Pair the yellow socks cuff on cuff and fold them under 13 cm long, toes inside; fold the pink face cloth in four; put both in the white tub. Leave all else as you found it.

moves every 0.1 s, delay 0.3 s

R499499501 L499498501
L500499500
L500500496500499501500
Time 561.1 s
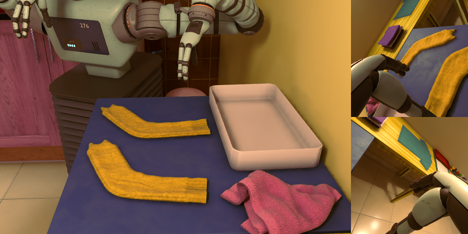C528 R411556472500600501467501406081t513490603i518589604m503590605e347508515 L506577457500600500533500594080t513510603i518411604m503410605e554565533

R500498502 L500503489500498504500e499508489
L500506480499497506500e498514482
L499510471499496507500e497517476
L498514464500495507500e496515471
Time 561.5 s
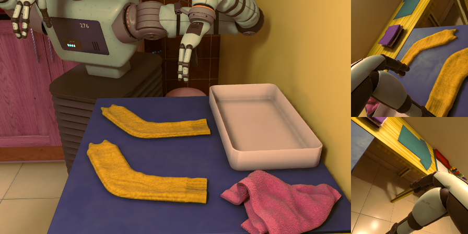C528 R411556472500600501467501406081t513490603i518589604m503590605e347508515 L506578456498600500532500595080t513510603i518411604m503410605e554565532

Re500501499 L497518458500495507500e493516467
L495520453500494505500e490515463
L494520451500494503500e488511461
L494520451499493501500e486509462
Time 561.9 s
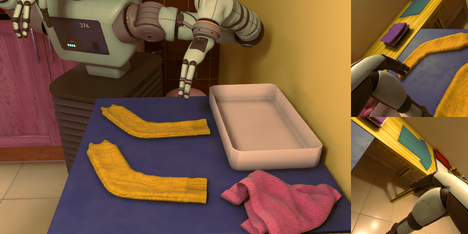C528 R411556472500600501467501406081t513490603i518589604m503590605e347508515 L506584441488599500526503597080t513510603i518411604m503410605e553572522

L495518452498493498500e485505464
L497515455497493495500e484499465
L501512459497493494500e485498470
L504507464497493493500e486495474
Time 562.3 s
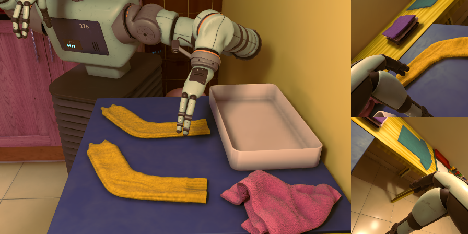C528 R411556471500600501467501406081t513490603i518589604m503590605e347508516 L504594419484599500517503599080t513510603i518411604m503410605e548576506

L506503471496494493500e488493479
L507500478496495494500e491494485
L507499485497496495500e493496489
L504498492498498497500e495498492
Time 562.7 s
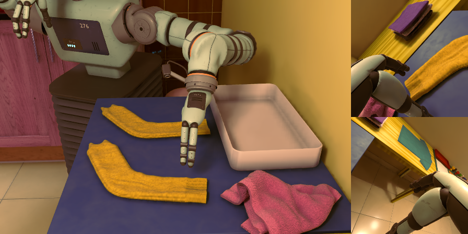C528 R411556471500600501467501406081t513490603i518589604m503590605e347508516 L505599401493600497507504600080t513510603i518411604m503410605e542574492

L501497498
L500498501
hold
hold
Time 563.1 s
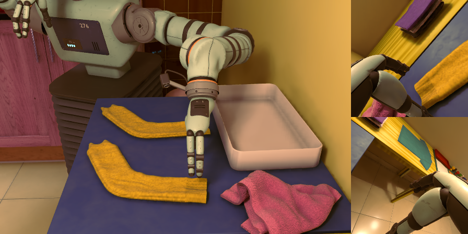C528 R411556472500600501467501406081t513490603i518589604m503590605e347508516 L508600395500600493503507600080t513510603i518411604m503410605e539571488

hold
hold
L499497503
L499496503
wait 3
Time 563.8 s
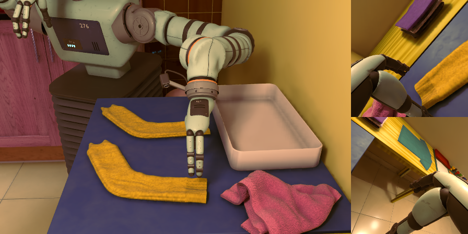C528 R411556472500600501467501406081t513490603i518589604m503590605e347508516 L508599395500600493503507600080t513510603i518411604m503410605e539571488

R499500501 L500499502
Re500500497 Le498502498
L500499501
Re501495498 Le497500499
R499500501e501493498 L499500502e496499499
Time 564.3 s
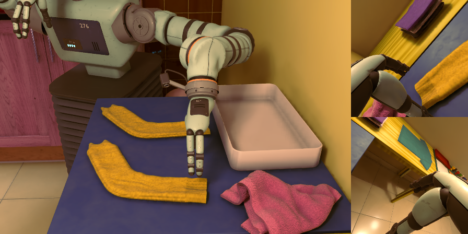C528 R411557471500600501467501406081t513490603i518589604m503590605e347508516 L508600395500600493503507600080t513510603i518411604m503410605e539571488

Re501491498 Le496497500
Re501492497 Le495498500
R499500501e502491498 Le494497500
Re502490498 Le494496501
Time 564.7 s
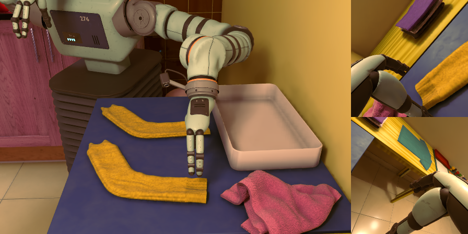C528 R411556471500600501467501406081t513490603i518589604m503590605e347505516 L508599395499600493503507600080t513510603i518411604m503410605e539570489

Re502490498 Le493495501
Re503489498 Le492493502
Re503489498 Le492493502
Re503490499 Le491493502
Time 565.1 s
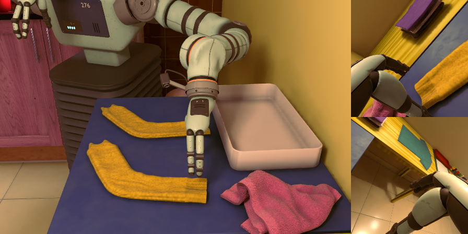C528 R411556471500600501467501406081t513490603i518589604m503590605e348500515 L508599395499600493503507600080t513510603i518411604m503410605e537568490

Re503491499 Le491492502
R499498501e503491499 Le491491502
Re503491499 Le491491502
Re503492499 L500498502e492492501
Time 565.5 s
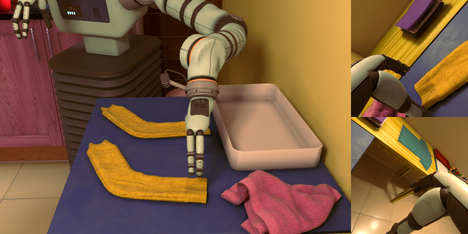C528 R411557472500600501467501406081t513490603i518589604m503590605e349495515 L508599395499600493503507600080t513510603i518411604m503410605e534564491

Re503494499 L500497502e493493501
Re502496499 Le494494500
R500497501e502496500 Le495495500
Re501497500 L499497501
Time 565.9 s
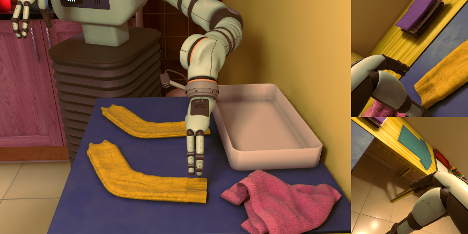C528 R411556472500600501467501406081t513490603i518589604m503590605e350490516 L508600395499600493503507600080t513510603i518411604m503410605e531559492

hold
R499498502
hold
hold
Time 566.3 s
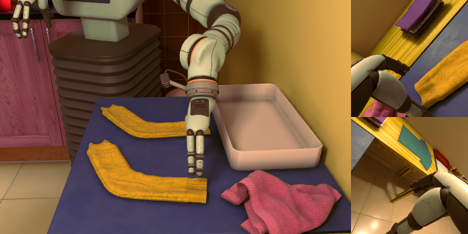C528 R411556471500600501467501406081t513490603i518589604m503590605e351488516 L508599395500600493503507600080t513510603i518411604m503410605e530557493

hold
L498497502 B500500501
L496497501 B501500503
L493497500500501500500 B502500505
L491498500500502500500 B503500507
L488498500500502500500 B504500509
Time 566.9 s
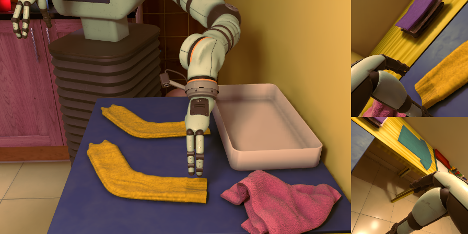C528 R411556472500600501467501406081t513490603i518589604m503590605e351488516 L508599395500600493503507600080t513510603i518411604m503410605e530557493

L486497499500502500500 B505499511
L484497499500503500500 B505499513
L481497499499504500500 B506500515
L479497499499504500500 B507500517
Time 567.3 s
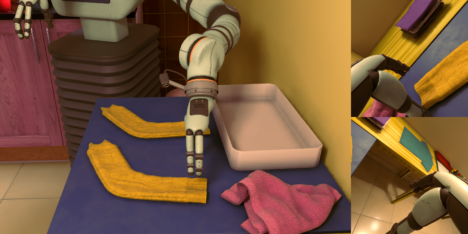C528 R413556470500600501469501405081t513490603i518589604m503590605e352488513 L507599395499600493503507600080t513510603i518411604m503410605e530557493

L479498498500504500500 B508500518
L477498498500504500500 B508499519
L475498498500504500500 B508499521
L473497499500504500500 B509500522
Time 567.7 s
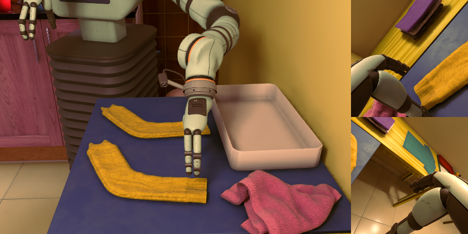C528 R417556467500600501473501404081t513490603i518589604m503590605e354488507 L507599395500600493504507600080t513510603i518411604m503410605e529558492

L473497499500505500500 B509500522
L473498498500505500500 B509499523
L472498498500505500500 B510499523
L472497498499505500500 B510500523
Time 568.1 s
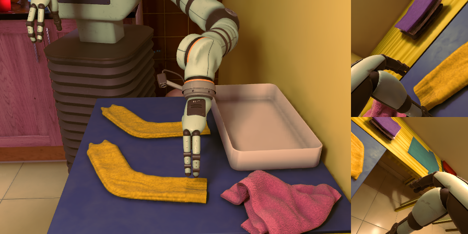C528 R423556463500600501479501402081t513490603i518589604m503590605e357488499 L506599395500600493504507600080t513510603i518411604m503410605e529560492

L472498497500505500500 B509500523
L473498498500505500500 B509499523
L473497499500505500500 B509499523
L473497499500504500500 B509500522
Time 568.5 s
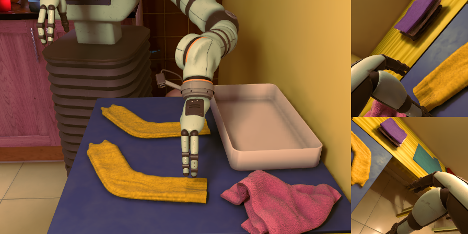C528 R429556459500600501486501401081t513490603i518589604m503590605e362488490 L506599394500600493505507600080t513510603i518411604m503410605e528561491

L474498498500504500500 B509500521
L477498498500504500500 B508499520
L478498498499504500500 B508499518
L479497499499504500500 B507500516
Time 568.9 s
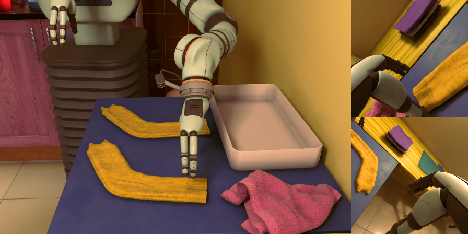C528 R436556455500600501493501400081t513490603i518589604m503590605e366488482 L505599394500600493505507600080t513510603i518411604m503410605e528562491

L481498500500503501500 B506500515
L484498500500503501500 B505500514
L486497500500503500500 B505499512
L488498500 B504499509
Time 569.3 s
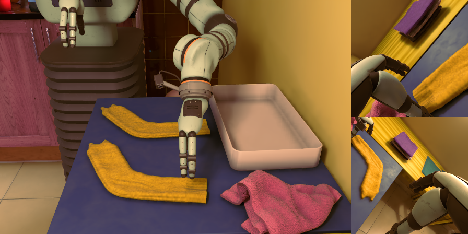C528 R442556453500600501499501400081t513490603i518589604m503590605e371488475 L505599393500600493505507600080t513510603i518411604m503410605e528563491

L490498500500501500500 B503500507
L492498500500501500500 B502500506
L496498501
hold
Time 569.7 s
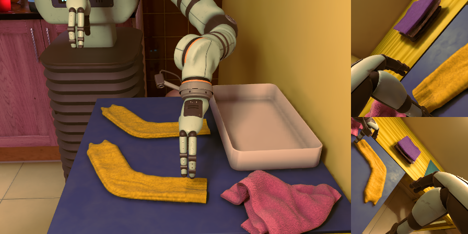C528 R446556451500600501503501400081t513490603i518589604m503590605e374488471 L505599394500600493505507600080t513510603i518411604m503410605e527563491

hold
hold
hold
hold
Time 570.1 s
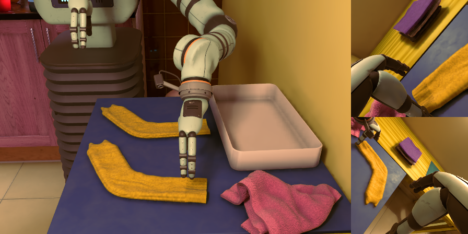C528 R447556451500600501504501400081t513490603i518589604m503590605e375488470 L504599394500600493505507600080t513510603i518411604m503410605e527563491

R500500502501500499500
R503503505504502496500
R508507508508504492500e499510495
R514511513514507487500e500513494
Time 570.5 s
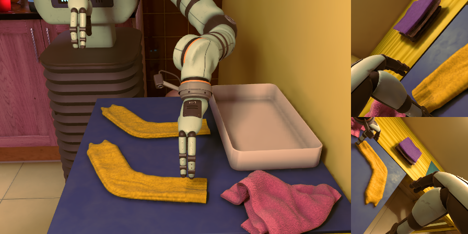C528 R447556451500600501504501400081t513490603i518589604m503590605e375488470 L504599394500600493505507600080t513510603i518411604m503410605e527563491

R520514518520511481500e497518492
R526514523526516476500e495524490
R532511526533521472500e494529489
R537504527540526470500e494534489
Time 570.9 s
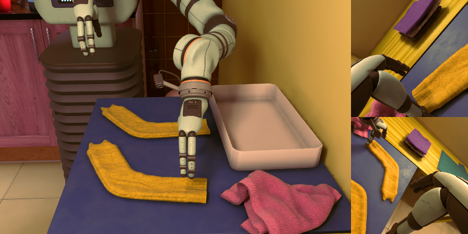C528 R452561456516597517496518402081t513490603i518589604m503590605e374492468 L504599394500600493505507600080t513510603i518411604m503410605e527563491

R541495526547532468500e493541489
R544483520555537466500e492547490
R543471510563540466500e492549493
R538462496570542466500e494550496
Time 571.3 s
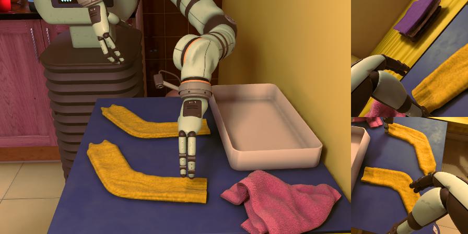C528 R469563468563562547484570430081t513490603i518589604m503590605e373503464 L504599394500600493505507600080t513510603i518411604m503410605e527563491

R530457480575542467500e495552500
R519460465579540468500e497554503
R507469451581538469500
R494484440582537469500
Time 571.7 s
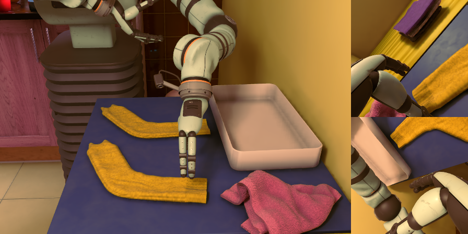C528 R489548468597483515513596526081t513490603i518589604m503590605e371522461 L504599394500600493505507600080t513510603i518411604m503410605e527563491

R482503436581535469500e501551513
R472524438579534469500e502548516
R465542445575535469500e503546518
R461556457570535472500e504542520
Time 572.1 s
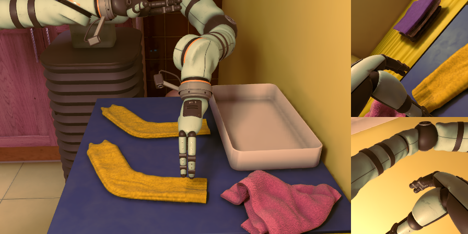C528 R490538442569482430571502570081t513490603i518589604m503590605e370543463 L504599394500600493505507600080t513510603i518411604m503410605e527563491

R460564470563535478500e505536520
R462565484555533485500e506529518
R465562497547529492500e507524516
R470555506539524498500e508519514
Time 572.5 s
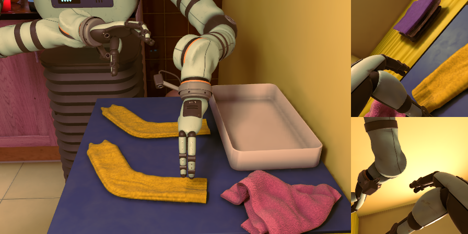C528 R474561419533553422572432484081t513490603i518589604m503590605e371562470 L504599394500600493505507600080t513510603i518411604m503410605e527563491

R475546512533517503500e508514511
R480536516528511506500e508509508
R484526517522507507500
R489517515516503506500
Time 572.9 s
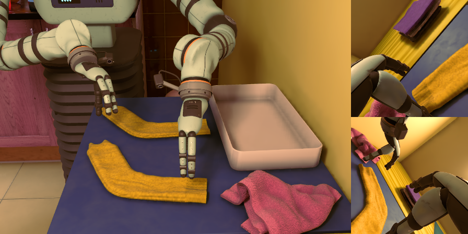C528 R460589420515592463546460421081t513490603i518589604m503590605e373573477 L504599394500600493505507600080t513510603i518411604m503410605e527563491

R493510511510501504500
R496504506505501502500
hold
R498499501501500500500
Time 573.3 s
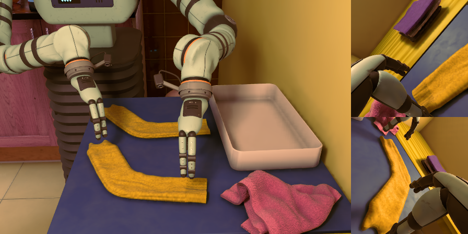C528 R453601427504600491541490410081t513490603i518589604m503590605e375577481 L504599394500600493505507600080t513510603i518411604m503410605e527563491

hold
hold
hold
hold
